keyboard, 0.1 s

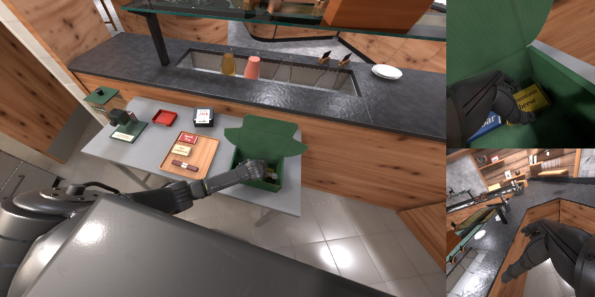R 485 57 223, 17 57 81, 96 10 -27, 81, tips 13 -10 103, 18 89 104, 3 90 105, -11 90 102, -24 88 86. L 212 683 326, 34 93 -10, -29 1 -96, 32, tips 14 -7 104, 13 -67 105, 6 -38 52, -9 -36 47, -18 -35 43. Base. Head 17 56. Camera 1503, 0 83 56, 100 0 0

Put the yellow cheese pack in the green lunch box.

L> x15
